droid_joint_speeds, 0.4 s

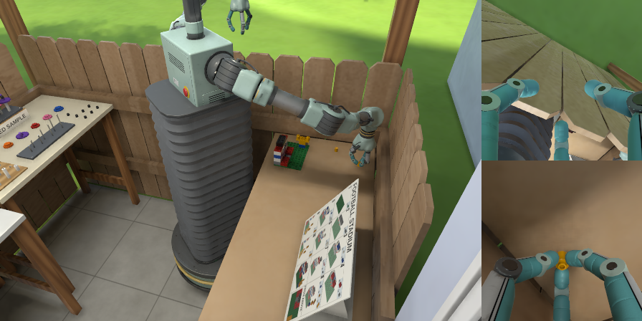R joints 58 46 -75 57 -128 85 96, 543 -440 41, 0 1 -100, 34 94 0, 10, tips 0 -12 146, 11 7 146, -12 7 146. L joints 110 54 -75 117 -122 146 21, 381 269 477, -1 0 -100, 99 17 -1, 60, tips 0 38 146, 33 -19 147, -33 -19 147. Torso joints 483. Base. Camera -464 -1149 1014, 38 67 -64, 85 -52 -5

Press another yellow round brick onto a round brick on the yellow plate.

[0.13, 0.15, -0.24, 1.07, -0.21, 0.18, -0.19, 1.00, 0.000, 0.000, 0.000, 0.000, 0.000, 0.000, 0.000, 0.000, 0.000, 0.00, 0.00, 0.00, 0.00, 0.00, 0.00, 0.00, 0.58, 0.000, 0.000, 0.000, 0.000, 0.000, 0.000, 0.000, 0.000, 0.000, 0.000, 0.000, 0.000, 0.000]
